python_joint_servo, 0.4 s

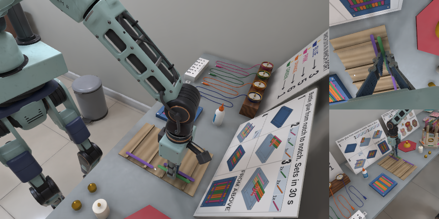R joints -10 61 7 75 -9 45 12, 609 147 46, 0 0 -100, 14 -99 0, 9. Torso joints 429. Base. Camera 762 -125 606, -42 58 -69, 79 61 3
arm.servo_j([-0.179, 1.057, 0.120, 1.314, -0.154, 0.785, 0.203])
arm.gripper.move(0.009)
torso.move(0.429)
base.move(0.000, 0.000, 0.000)

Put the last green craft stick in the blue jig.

arm.servo_j([-0.299, 1.005, 0.131, 1.402, -0.168, 0.751, 0.348])
arm.gripper.move(0.007)
